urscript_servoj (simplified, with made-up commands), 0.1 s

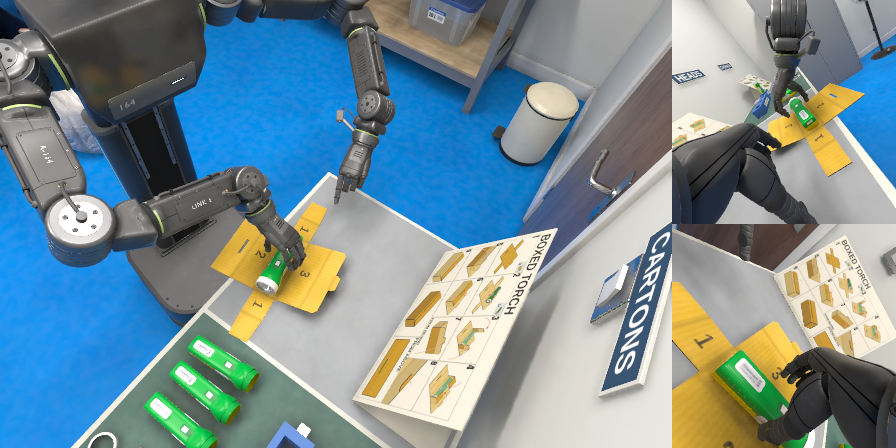R joints 76 16 -105 102 32 -74 73, 494 27 52, 10 -21 -97, 91 40 1, 59, tips 13 3 105, 17 75 106, 4 75 106, -11 76 103, -23 75 92. L joints 57 73 -79 104 118 -37 -56, 462 242 83, 4 -21 -98, -45 87 -20, 61, tips 13 10 103, 13 -89 104, 5 -37 62, -8 -34 55, -18 -33 50. Torso joints 729. Base. Camera 865 -252 917, -34 41 -84, 69 72 8
right: servoj([1.3351, 0.2770, -1.8326, 1.7796, 0.5559, -1.2909, 1.2805])
right: rq_move(69)
right: set_thumb([0.013, 0.003, 0.105])
right: set_index([0.017, 0.075, 0.106])
right: set_middle([0.004, 0.075, 0.106])
right: set_ring([-0.011, 0.076, 0.103])
right: set_little([-0.023, 0.075, 0.092])
left: servoj([0.9942, 1.2665, -1.3728, 1.8215, 2.0602, -0.6481, -0.9696])
left: rq_move(63)
left: set_thumb([0.013, 0.010, 0.103])
left: set_index([0.013, -0.089, 0.104])
left: set_middle([0.005, -0.037, 0.062])
left: set_ring([-0.008, -0.034, 0.055])
left: set_little([-0.018, -0.033, 0.050])
set_torso([0.729])
set_base([0.000, 0.000, 0.0000])

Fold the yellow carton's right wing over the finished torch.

right: servoj([1.4391, 0.3853, -1.8758, 1.8804, 0.5854, -1.1986, 1.2718])
right: rq_move(47)
right: set_thumb([0.013, 0.000, 0.105])
right: set_index([0.017, 0.078, 0.106])
right: set_middle([0.004, 0.079, 0.106])
right: set_ring([-0.011, 0.080, 0.103])
right: set_little([-0.024, 0.080, 0.090])
left: servoj([0.9970, 1.2670, -1.3732, 1.8245, 2.0562, -0.6488, -0.9635])
left: set_index([0.012, -0.089, 0.104])
left: set_ring([-0.009, -0.034, 0.055])
set_base([0.000, 0.000, 0.0001])
